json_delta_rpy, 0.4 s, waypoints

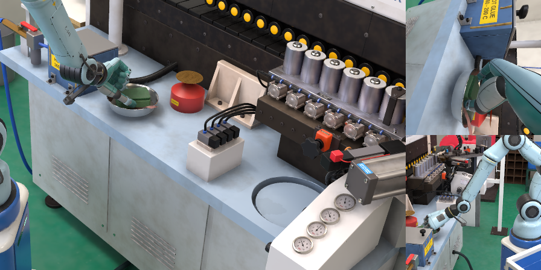R 566 469 694, 72 19 -67, -26 97 0, 28, tips 17 24 149, 17 88 150, 8 51 87, -12 48 77, -26 47 70. Camera 652 -1227 1686, 7 84 -54, 99 -2 10

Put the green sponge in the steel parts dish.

{"arm": {"position": {"x": -0.1, "y": 0.0, "z": 0.1}, "grip": 0.47, "thumb": {"thumb_x": 0.5, "thumb_y": -17.9, "thumb_z": -1.2}, "index": {"index_x": 1.0, "index_y": 16.5, "index_z": -1.1}, "middle": {"middle_x": 0.0, "middle_y": 1.0, "middle_z": 2.0}, "ring": {"ring_x": 0.0, "ring_y": 0.0, "ring_z": 0.8}, "little": {"little_x": 0.0, "little_y": 0.0, "little_z": 1.0}}}
